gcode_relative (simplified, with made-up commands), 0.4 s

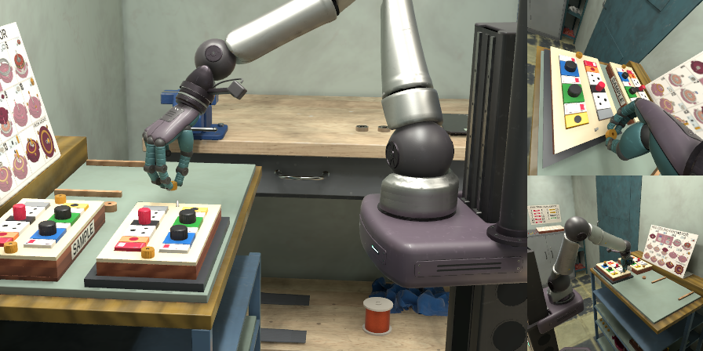R 498 -73 98, 0 0 -100, 84 54 0, 11, tips 15 32 125, 24 58 125, 6 59 126, -10 43 56, -22 41 51. Base. Camera 510 1387 547, -12 -95 -29, -99 12 0

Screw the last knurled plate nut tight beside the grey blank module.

G91 G1 X-4.7 Y10.8 Z-4.7 A-0.3 B-0.3 C1.9 S0.0
M100 (thumb) -1.3 -5.0 2.0
M100 (index) 0.3 2.1 1.0
M100 (middle) 0.4 1.8 1.7
